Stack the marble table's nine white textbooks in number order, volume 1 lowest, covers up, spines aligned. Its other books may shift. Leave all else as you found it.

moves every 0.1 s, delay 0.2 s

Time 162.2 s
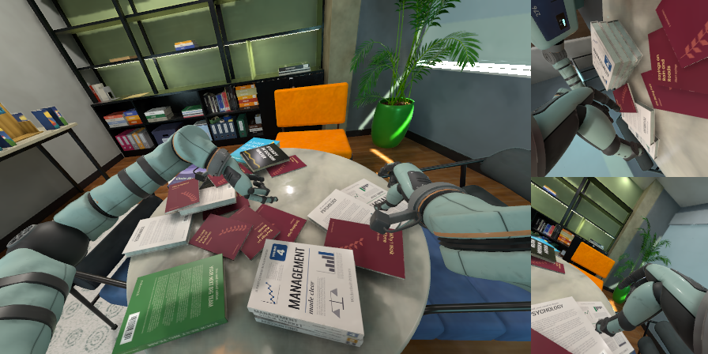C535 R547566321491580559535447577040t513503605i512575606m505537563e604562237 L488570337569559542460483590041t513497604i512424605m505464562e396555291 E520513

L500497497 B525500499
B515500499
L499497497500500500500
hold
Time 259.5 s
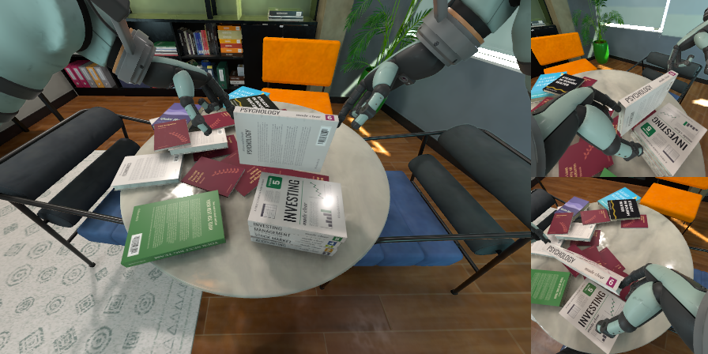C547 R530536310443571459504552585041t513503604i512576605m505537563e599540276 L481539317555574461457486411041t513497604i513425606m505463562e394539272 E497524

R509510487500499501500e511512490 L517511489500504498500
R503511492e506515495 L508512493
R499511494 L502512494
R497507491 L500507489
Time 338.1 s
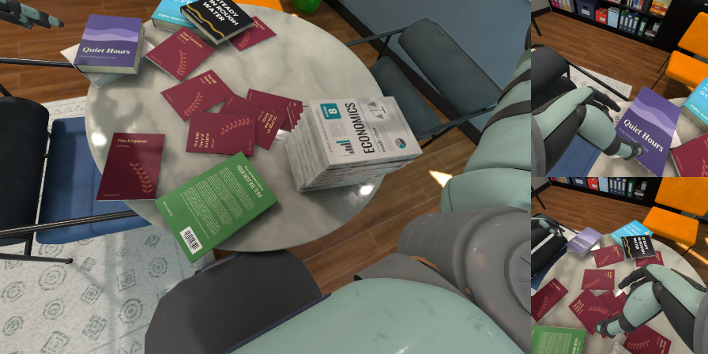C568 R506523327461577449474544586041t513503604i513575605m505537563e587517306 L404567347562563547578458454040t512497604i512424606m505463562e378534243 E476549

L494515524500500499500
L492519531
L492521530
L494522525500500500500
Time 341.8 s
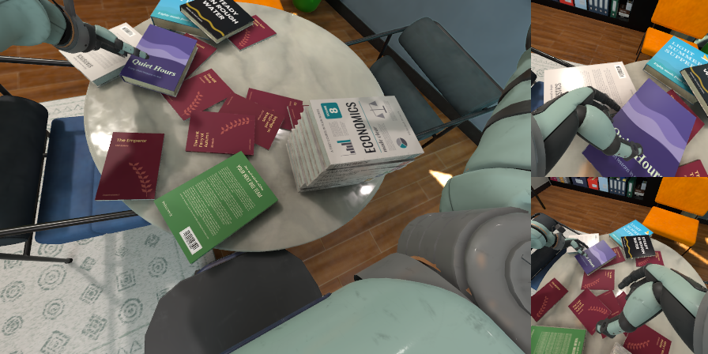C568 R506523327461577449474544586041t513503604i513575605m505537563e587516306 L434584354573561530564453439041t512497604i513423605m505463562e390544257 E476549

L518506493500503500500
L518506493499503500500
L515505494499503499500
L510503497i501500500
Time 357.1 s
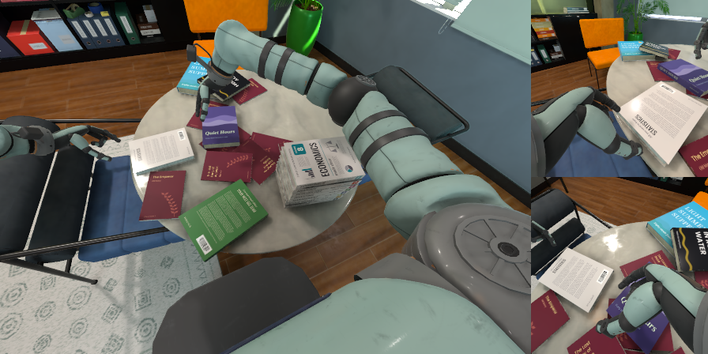C561 R456598352473571435457552574041t513503604i513575605m505537563e542557326 L397612331568574497511486402040t512497605i512425605m505463562e374566238 E476549

R483516505
R491508503
hold
hold
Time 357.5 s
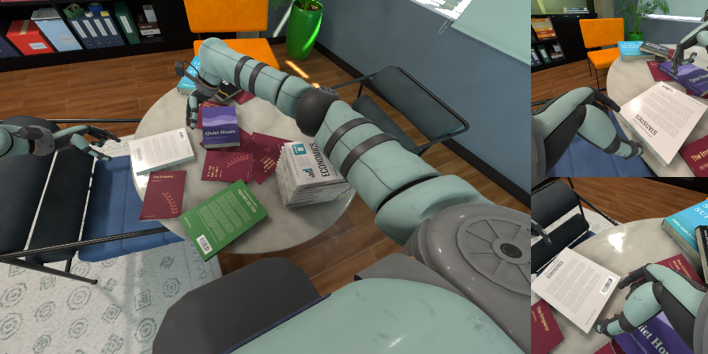C561 R448608354476570433454553571041t513503604i513575605m505537563e526562322 L397612331568573497511486402040t512497605i512425605m505463562e374566238 E476549

R499501502500500500500
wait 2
L498501501
hold
L497500501
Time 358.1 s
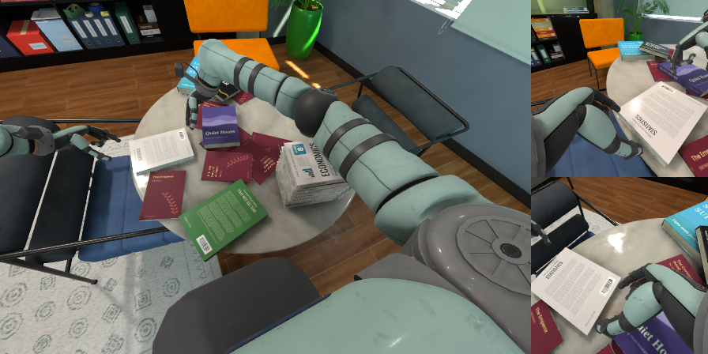C561 R448608354476570433454553572041t513503604i513575605m505537563e525562321 L397612331568573497511486402040t512497605i512425605m505463562e374566238 E476549

hold
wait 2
R497506501 L500507500
R496512500 L501513499
R496518501 L500518500
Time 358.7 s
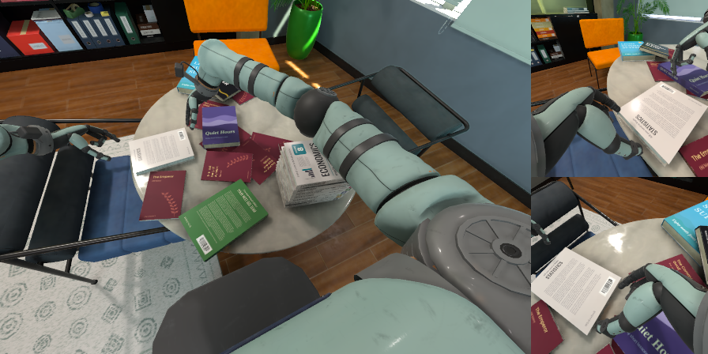C561 R448608354476570433454553572041t513503604i513575605m505537563e525562321 L397611331568573497511486402040t512497605i512425605m505463562e374566238 E476549

R497521501 L499521501
R498518502 L499519501
R498514502 L499515501
R498509501 L498510501
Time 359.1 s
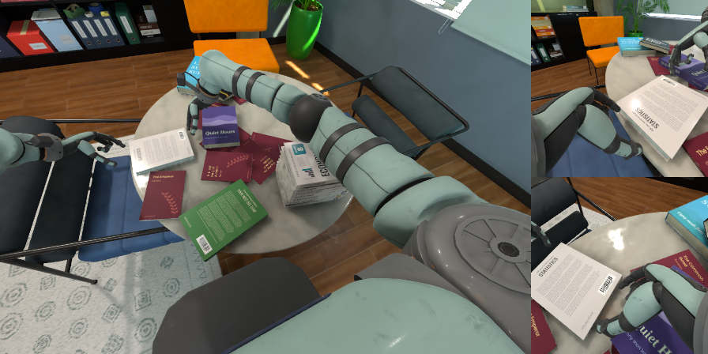C561 R447615354476570433454553572041t513503604i513575605m505537563e523565320 L398618330568573497511486402040t512497605i512425605m505463562e376570238 E476549

R498506501 L499506501
R495504500 L501503502
R492502499 L504502504
R491501498 L506501505
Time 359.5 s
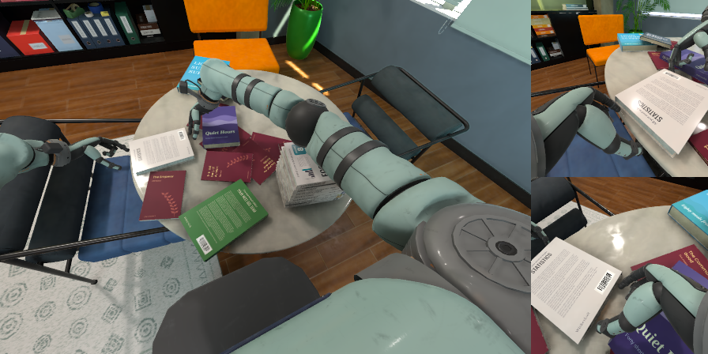C561 R447619354476570433454553572041t513503604i513575605m505537563e522567319 L398623330568573497511486402040t512497605i512425605m505463562e377573238 E476549

R491501499 L505501504
R493498499 L503498503
R495494498 L503495502i503498501
R496486497i504500501 L503486500
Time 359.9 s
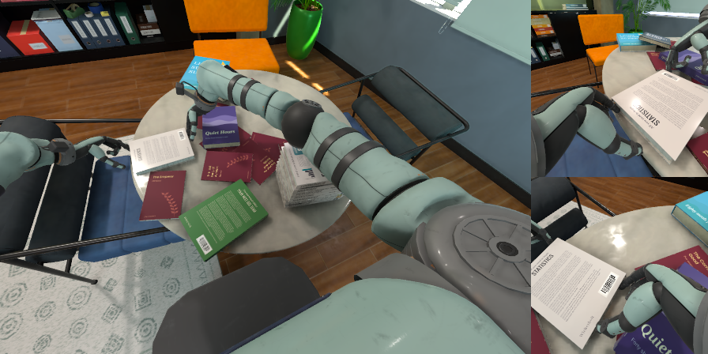C561 R445619353476570433455553572041t513503604i511575605m505537563e519566318 L400623331568574497512486402039t512497605i510426605m505463562e377573239 E476549

R497477495i504500501 L504478498i504497501
R499470491i505499501 L505471494i505497500e489477491
R500465488 L507465491
R501461486i506498501 L508462488i506497500
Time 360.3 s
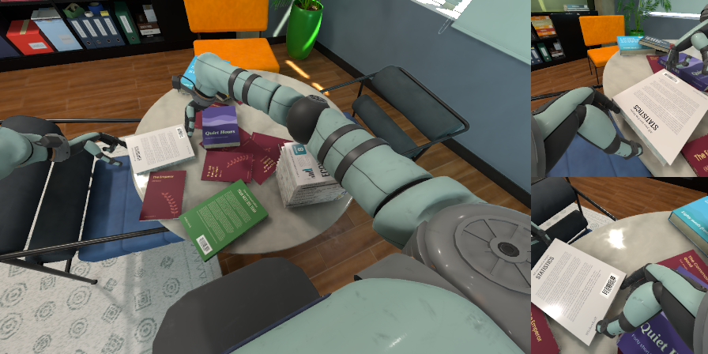C561 R445613352476571434456553572042t513503604i510577605m505537563e523564320 L401617330567574498512485402039t512497605i510426606m505463562e375569237 E476549

R502459484 L508461488
R501456486i506497501e521478509 L507457490i506496500
R500454489i507496501e516474507 L506455492
R499453491 L505453495
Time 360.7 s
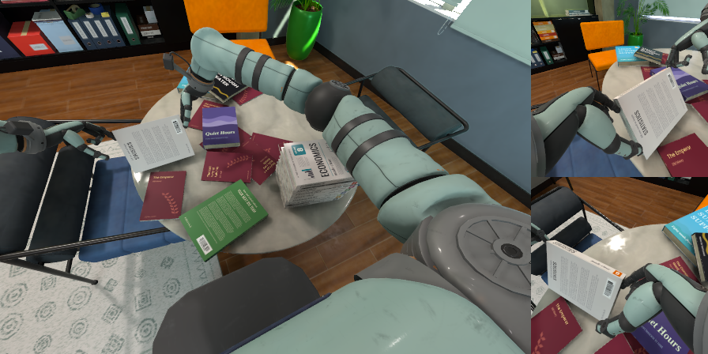C560 R447597347475571434456553573042t513503604i510578605m505537563e531558324 L403601326567574498513486402039t512497605i511426605m505463562e369558231 E476549

R498451493i507495501 L505452496i506496500
R497451493i507495501 L505451496
R497451493 L505451497501502499500
R497453493i507497501 L505454497i506495501
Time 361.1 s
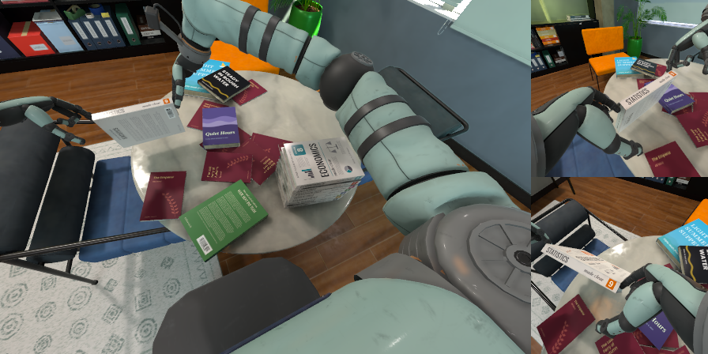C560 R449577344475571434456553573041t513503604i511576605m505537563e534546326 L404580322567574498513485402039t512497605i512426605m505463562e367547228 E476549

R497458493 L505459498i506494501
R496468494i507497501 L504469499
R496479495i508497501 L504480500
R495490496i508498501 L504490501
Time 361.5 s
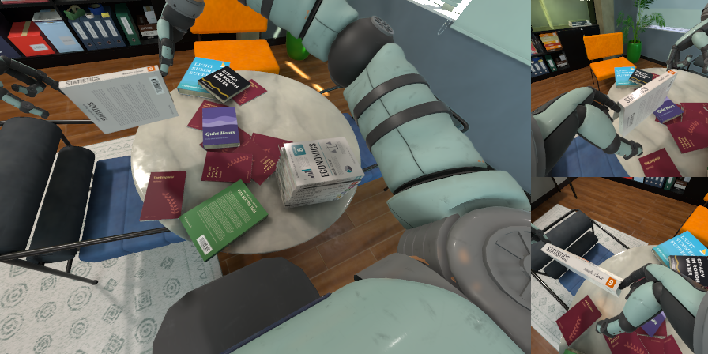C560 R450557343476571434456553573041t513503604i512575605m505537563e534535326 L405560320567574498513486402040t512497605i512425606m505463562e367538226 E476549

Li507496500
R494499497 L503500501
Li507496499
Ri508499501
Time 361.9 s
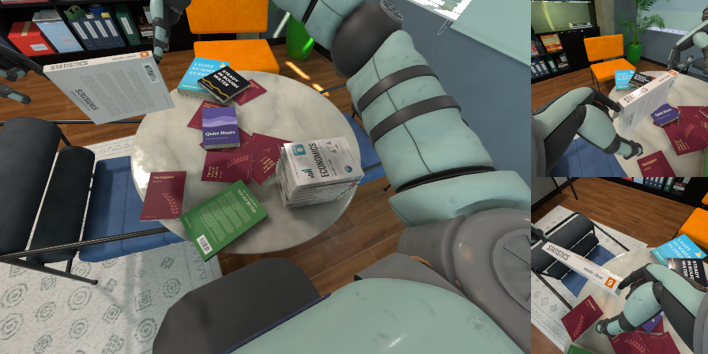C560 R450551342475571434457553573040t513503604i512575605m505537563e533531325 L405555320567574498513486402040t512497605i512424606m505463562e367536227 E476549

hold
Li507496500
Li508497501
hold
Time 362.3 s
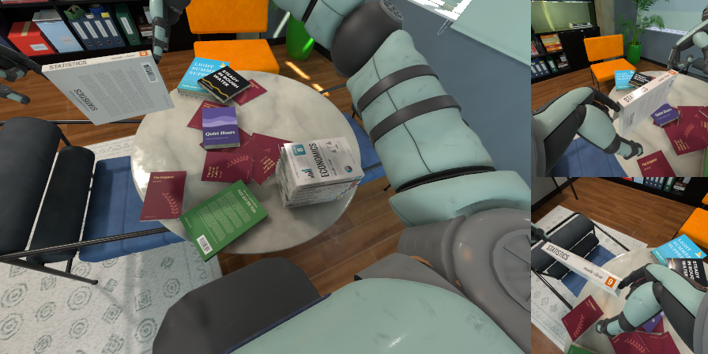C560 R450551342476571434457553573041t513503604i513575606m505537563e533531325 L405555320567574498513486402040t512497605i512424605m505463562e367536226 E476549

hold
hold
hold
hold
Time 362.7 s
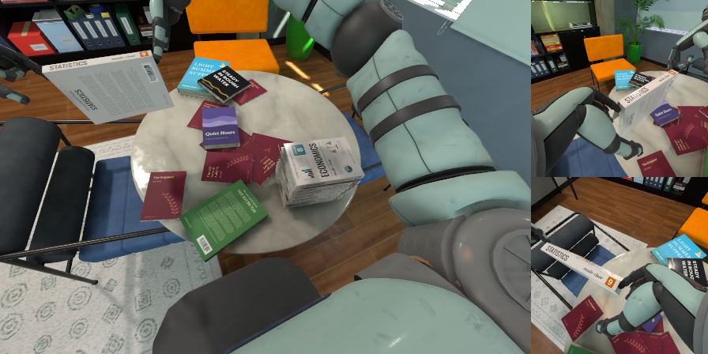C560 R450551342476571434457553573041t513503604i513576606m505537563e533531325 L405555320567574498513486402040t512497605i513425605m505463562e367536226 E476549

Ri507498500 Li507495500
Li507494500
B498499498
B496498497
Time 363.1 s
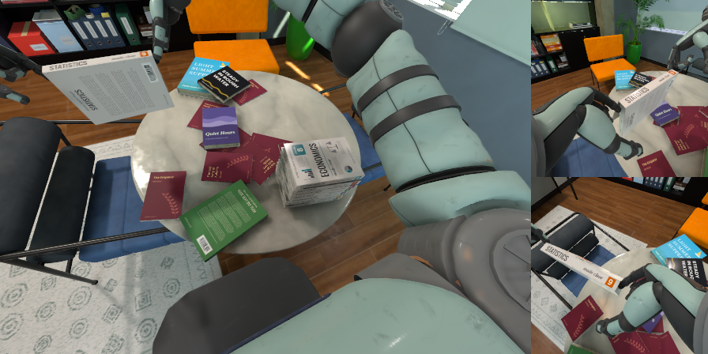C560 R450551342476571434457553573041t513503604i513576605m505537563e533531325 L405555320567574498513486402040t512497605i513426605m505463562e367536226 E476549

B495498496
Li507494500 B495498495
B494497494
Li507493500 B493496494
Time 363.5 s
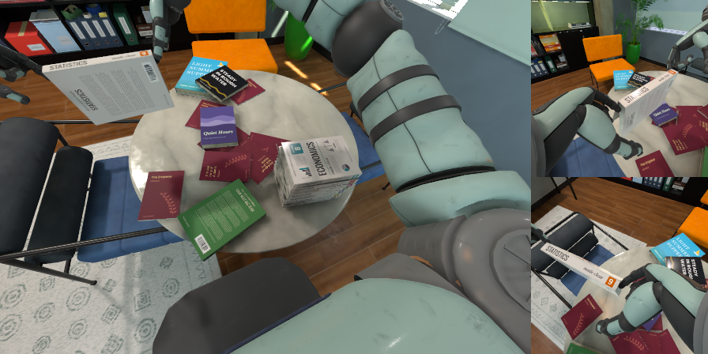C560 R450551342475571434457553573041t513503604i513576605m505537563e533531325 L405555320567574498513486402040t512497605i513425606m505463562e367536226 E476549

Ri506497501 B492496493
Li508494499 B491496493
B491496493
B491496492
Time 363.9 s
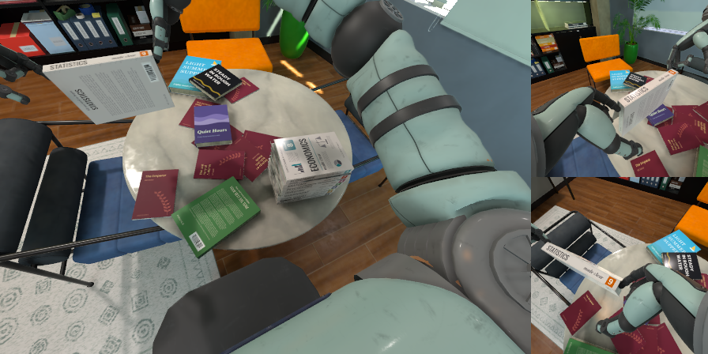C560 R450551342475571434457553573041t513503604i513576605m505537563e533531325 L405555320567574498513486402040t512497605i513424606m505463562e367536226 E476549

Ri507498501 B491496492
Li507496500 B491495492
B491495492
Ri507498501 Li507497501 B491496493
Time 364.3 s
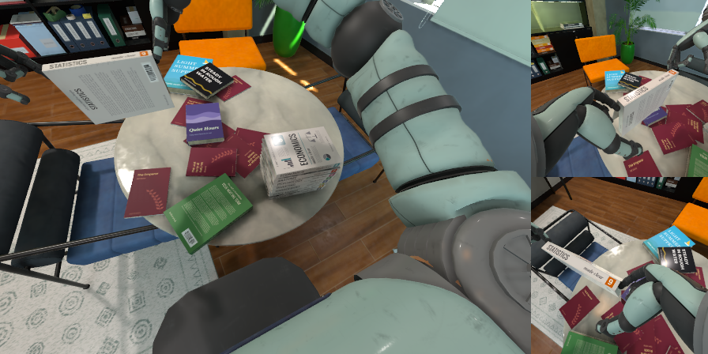C560 R450551342475571434457553573041t513503604i513575605m505537563e533531325 L405555320567574498513486402041t512497605i513423605m505463562e367536226 E476549

B492497494
Li507497501 B493497494
L503501502 B494497494
Li507497500 B495498496
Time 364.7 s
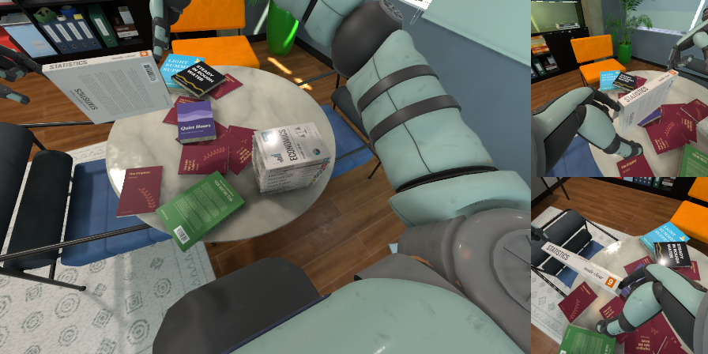C560 R450551342475571434457553573041t513503604i513576605m505537563e533531325 L405555320567574498513486402041t512497605i513424605m505463562e367536226 E476549

Ri507498501 B496498497
B498498498
Li507495500 B499499499
hold
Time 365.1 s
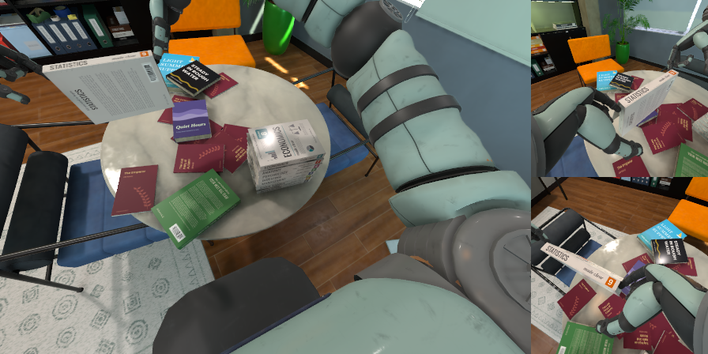C560 R450551342475571434457553573041t513503604i513576605m505537563e533531325 L405555320567574498513486402040t512497605i513426605m505463562e367536226 E476549

Ri507497501 Li507494500 B499500499
B498499498
Li506493500 B496498496
B495498495
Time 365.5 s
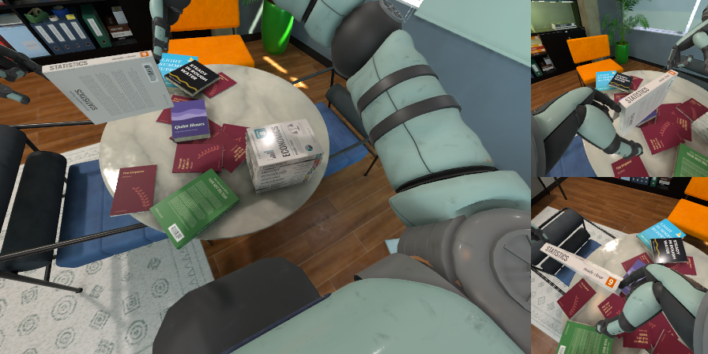C560 R450551342476571434457553573041t513503604i513576606m505537563e533531325 L405555320567574498513486402039t512497605i513426605m505463562e367536226 E476549

Li507493500 B494497495
B493497495
Ri507497500 B492496494
B492496492
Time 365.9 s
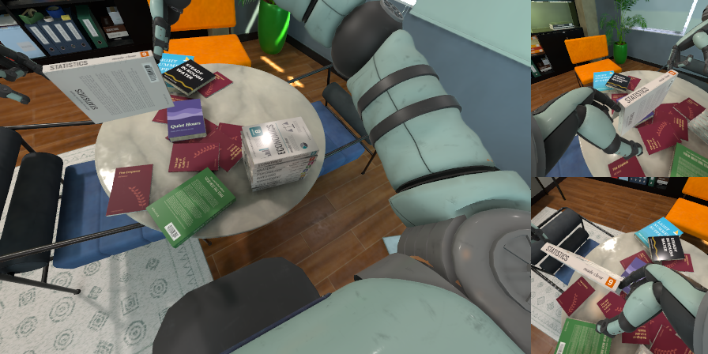C560 R450551342475571434457553573041t513503604i513576606m505537563e533531325 L405555320567574498513486402040t512497605i513425606m505463562e367536226 E476549

B491496492
B491496492
B491496492
Ri507498501 B491496492
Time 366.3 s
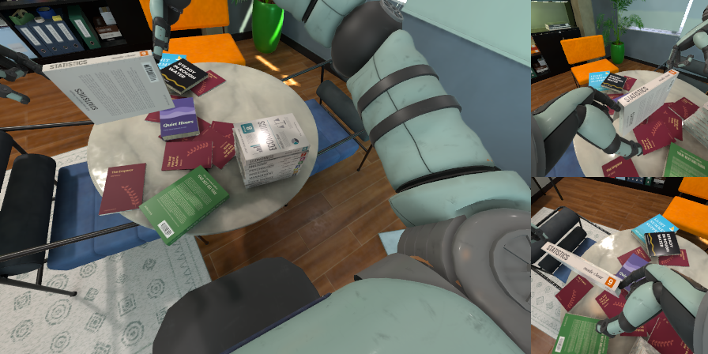C560 R450551342475571434457553573041t513503604i513575605m505537563e533531325 L405555320567574498513486402040t512497605i513424606m505463562e367536226 E476549

B491496493
B492496493
Ri507498501 B493496494
Li507496500 B493497495
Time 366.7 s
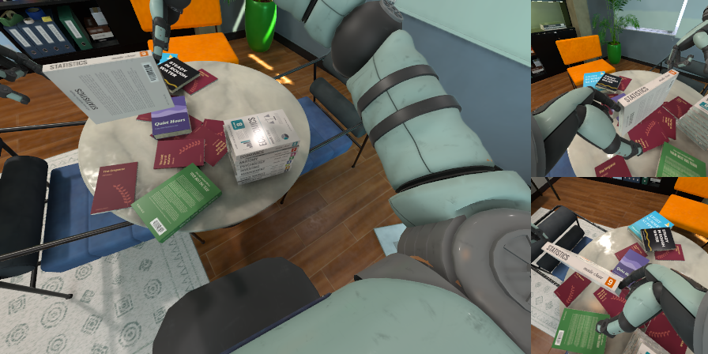C560 R450551342475571434457553573041t513503604i513575605m505537563e533531325 L405555320567574498513486402040t512497605i513424605m505463562e367536226 E476549

B494497495
B496498496
Ri507498501 B497499497
hold
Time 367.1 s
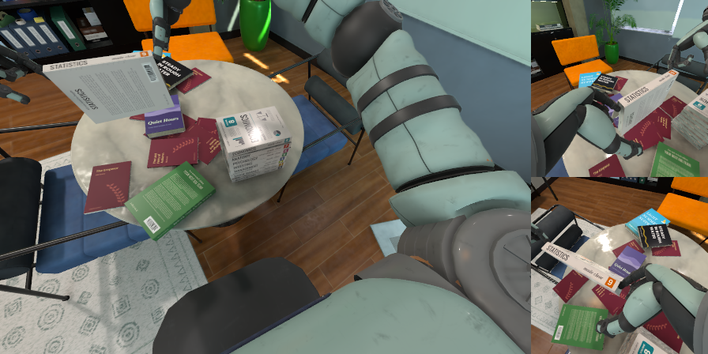C560 R450551342475571434457553573041t513503604i513575605m505537563e533531325 L405555320567574498513486402040t512497605i513424605m505463562e367536226 E476549

B499499499
Li506496499
B498499498
B496498497
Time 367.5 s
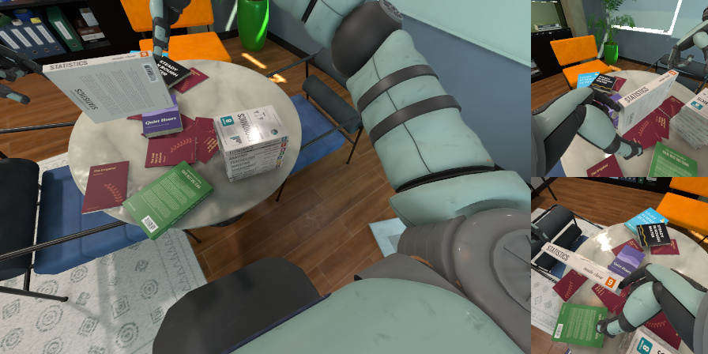C560 R450551342476571434457553573041t513503604i513576605m505537563e533531325 L405555320567574498513486402040t512497605i513424605m505463562e367536226 E476549

B495498496
B494498495
Li506496501 B493497495
B493497494
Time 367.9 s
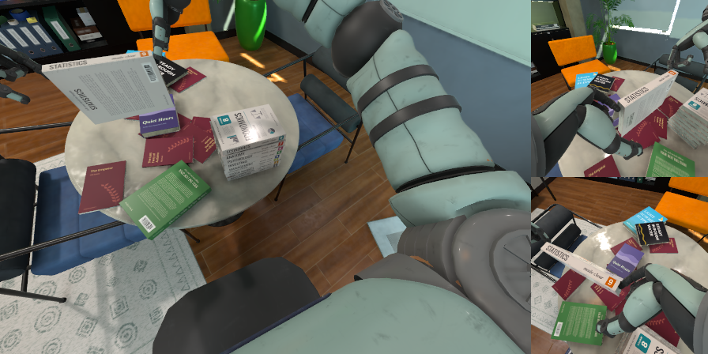C560 R450551342476571434457553573041t513503604i513576606m505537563e533531325 L405555320567574498513486402040t512497605i513425604m505463562e367536226 E476549

B492497493
Ri507498500 B491497493
Li506494500 B491496493
B491496493
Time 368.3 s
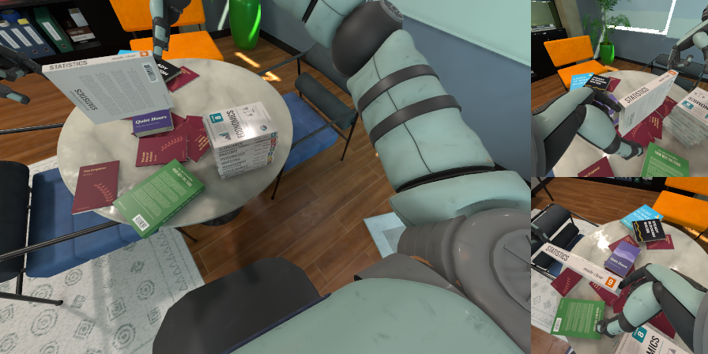C561 R450551342476571434457553573041t513503604i513576606m505537563e534531325 L405555320567574498513486402040t512497605i513425605m505463562e367536226 E476549

B491497493
B491497493
Li507494500 B491497494
Ri507497501 B492497494
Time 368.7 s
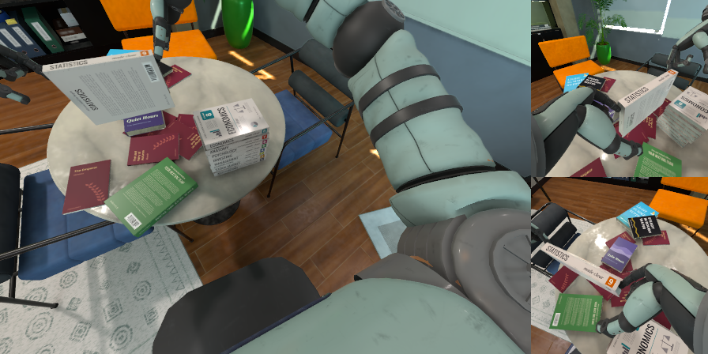C561 R451551342476571434457553573041t513503604i513576605m505537563e535531325 L406555319567574498513486402040t512497605i513425605m505463562e368535225 E476549

B494497494
Li507494500 B495497495
B496498497
Li507494500 B497499498
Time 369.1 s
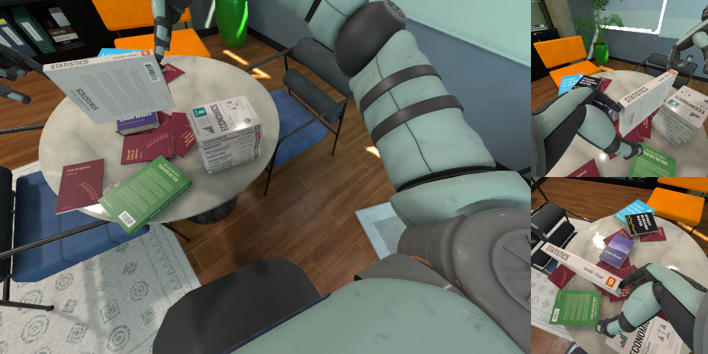C561 R451551342476571434457553573041t513503604i513576605m505537563e536531325 L406555319567574498513486402040t512497605i513425605m505463562e369535226 E476549

Ri507497501 Li507494500
B499499499
B499499499
Ri507498501 B499499499
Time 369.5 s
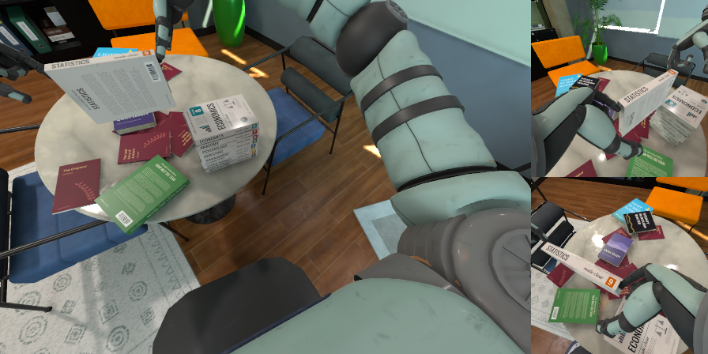C561 R452551342476571434457553573041t513503604i513576605m505537563e538531324 L407555319567574498513486402040t512497605i513424605m505463562e369535225 E476549

hold
hold
hold
Ri507497501 Li507496500 E501500
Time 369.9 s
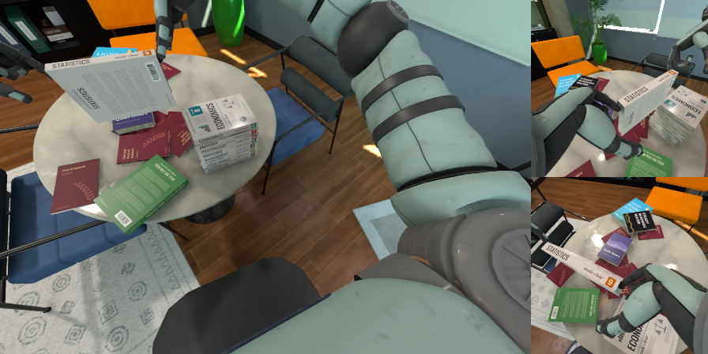C561 R452551341476571434457553573041t513503604i513576605m505537563e538531324 L407555319567574498513486402041t512497605i512424605m505463562e370535225 E476549

E514492
E541476
E573458
Ri507498501 E595446
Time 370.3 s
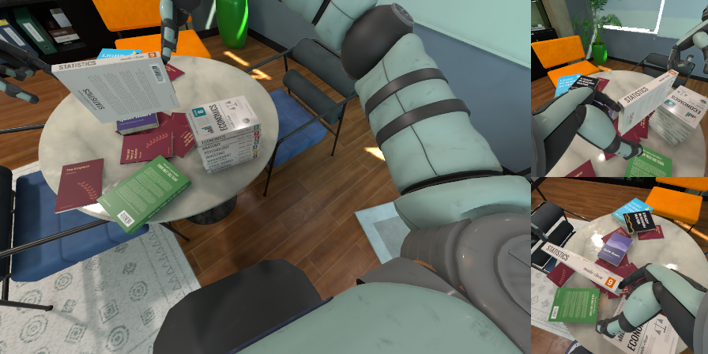C560 R456551342474571435459553574041t513503604i513575605m505537563e541531323 L410555322567574496510486402040t512497605i513424605m505463562e370535229 E478548

Li507496500 E597444
E579455
E548473
hold
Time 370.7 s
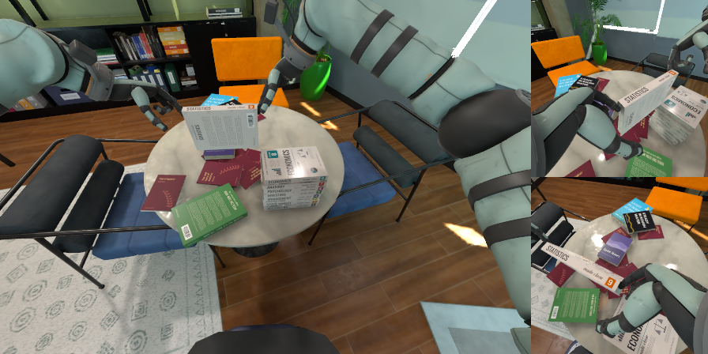C548 R501555346451571449489553584041t513503604i513576606m505537563e573535296 L451559343561574472473486405040t512497605i513424605m505463562e379539272 E500535

hold
hold
hold
hold
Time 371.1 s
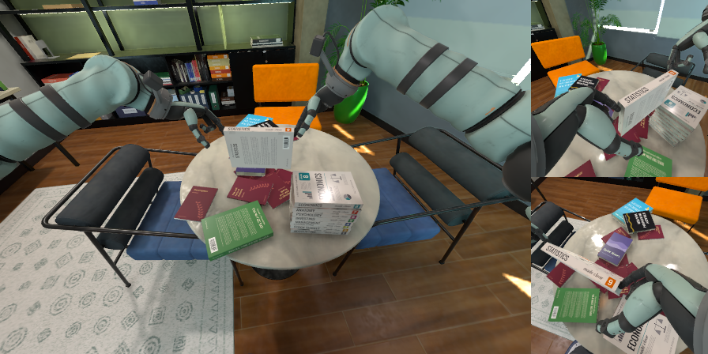C544 R515557344446571455499553585041t513503604i513576606m505537563e581536286 L464560347557574465462486408040t512497605i513424605m505463562e385540284 E507531

hold
R501497496 L511498496
R510496496 L520497495500502499500
R522496495500497502500 L533496493
R533496494 L543496492
R539496494 L550497492500501499500
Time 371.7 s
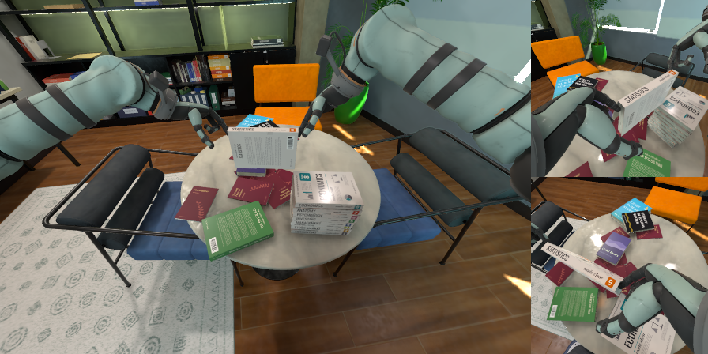C544 R518556343446571455499553585041t513503604i513575606m505537563e583536285 L468560347557574465463485408040t512497605i513424605m505463562e386540286 E507531

R542497493501497502500 L553497491
R543497493i507498500 L553498490
R542497493500497502500 L552499490501501498500
R536500494 L547500491
